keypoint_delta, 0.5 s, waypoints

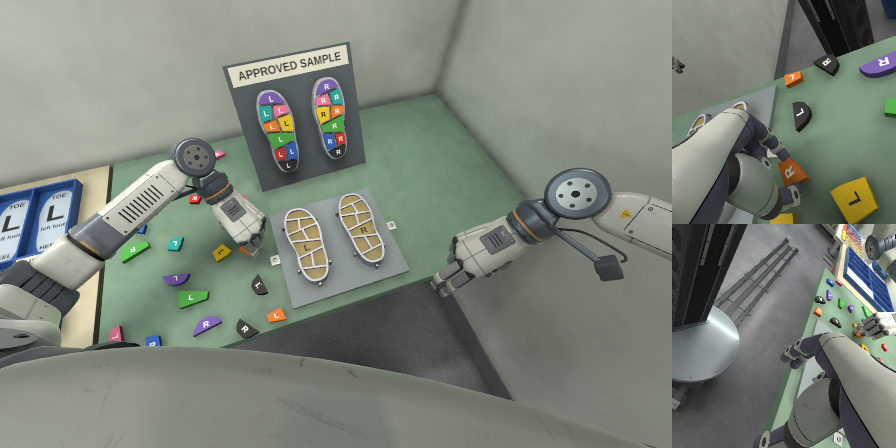R 239 518 209, -1 100 0, -94 -1 -33, 86, tips 15 -4 124, 24 98 126, 6 98 126, -10 40 66, -22 39 60. L -198 591 316, 0 100 0, -74 0 67, 15, tips 15 -25 124, 15 -67 125, 6 -44 69, -10 -40 61, -21 -40 55. Base. Head 10 57. Camera 625, 0 84 54, 100 0 0

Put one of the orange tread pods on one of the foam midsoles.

R500500500504500501496500498t500500500i500500500m500501500r500500500l500500500 L591458530506500482492500514t501489497i501511497m500500496r500500497l500499497 B500500500
